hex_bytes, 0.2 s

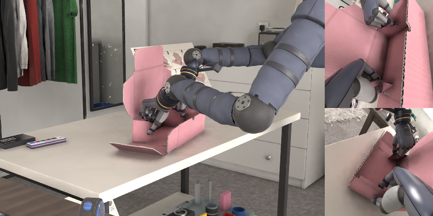R 77 368 1599, 0 100 4, -47 4 -88, 0, tips 16 32 124, 17 50 121, 6 45 57, -10 43 56, -22 42 51. L -39 375 1430, -39 91 12, 19 21 -96, 0, tips 13 -44 121, 17 -54 124, 6 -45 62, -10 -43 56, -22 -42 51. Base. Camera 413, 0 21 98, 100 0 0

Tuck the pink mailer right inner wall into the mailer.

7FE80581B85D7F4800FFF7FE7DA81E7FF82281D800800800800800800800800800800800800800800800FFF800800800800800800800800800800800800800800800800800800
